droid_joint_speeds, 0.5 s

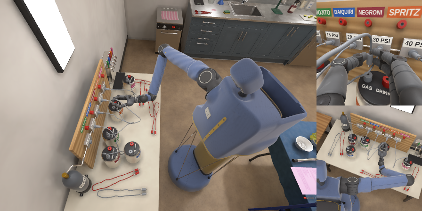R joints 45 75 -105 113 70 -23 146, 718 -539 280, 100 -6 3, -6 -100 2, 9, tips 0 -15 176, 15 14 178, -15 19 178. Torso joints 818. Base. Camera 657 350 1460, -21 -53 -82, -95 29 6

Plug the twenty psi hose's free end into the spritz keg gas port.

[0.00, 0.00, 0.00, 0.00, 0.00, 0.00, 0.00, 1.00, 0.000, 0.000, 0.000, 0.000, 0.000, 0.000, 0.000, 0.000, 0.000, 0.000, 0.000, 0.000, 0.002]
